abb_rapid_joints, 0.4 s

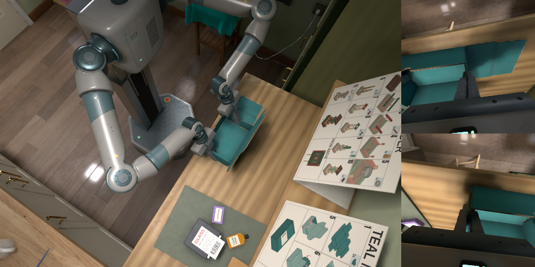R joints 69 44 -96 120 -143 77 -94, 592 -199 922, 48 -1 -88, 2 100 0, 9. L joints 91 15 -119 111 -130 70 -70, 600 19 944, 47 -1 -88, 2 100 0, 3. Torso joints 826. Base. Camera 707 -497 2053, -20 30 -93, 85 52 -1
T_ROB_R: MoveAbsJ [68.9,44.0,-96.0,120.5,-142.6,77.2,-93.9], vmax, fine, tool0;
T_ROB_R: g_MoveTo 8.8;
T_ROB_L: MoveAbsJ [90.5,15.0,-118.6,111.4,-130.4,70.1,-70.5], vmax, fine, tool0;
T_ROB_L: g_MoveTo 2.9;
Set_torso [825.8];
Set_base [0.0,0.0,0.0];

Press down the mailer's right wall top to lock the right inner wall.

T_ROB_R: MoveAbsJ [68.8,43.9,-96.1,120.4,-142.7,77.1,-94.0], vmax, fine, tool0;
T_ROB_R: g_MoveTo 7.2;
T_ROB_L: MoveAbsJ [88.7,14.5,-119.4,109.8,-131.9,69.6,-70.0], vmax, fine, tool0;
T_ROB_L: g_MoveTo 0.4;
Set_torso [824.4];
Set_base [0.1,0.0,0.0];
